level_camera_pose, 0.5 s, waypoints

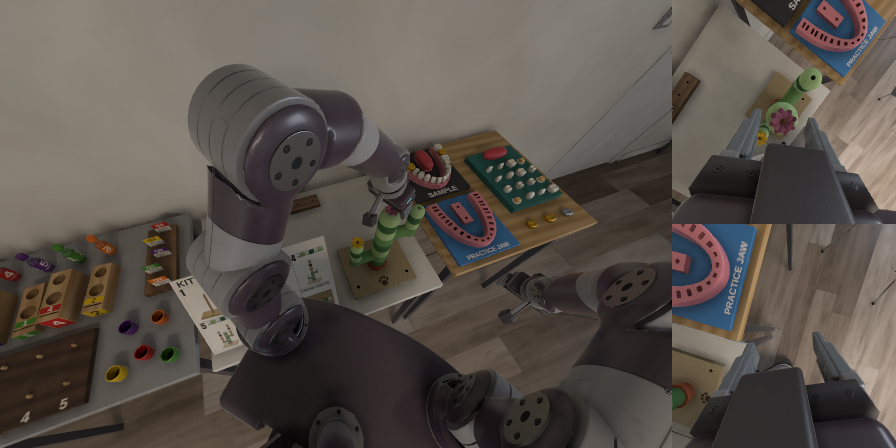R 491 673 219, 30 90 30, 71 -1 -70, 78. L 146 513 392, 27 92 27, 72 0 -70, 63. Base. Head 25 57. Camera 891, 0 84 55, 100 0 0
R623668305530590530571499430078 L537628348527592527572500430063 B500500500 E500500

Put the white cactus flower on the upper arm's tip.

R623668305531590530571499430078 L518630346520592533585500448063
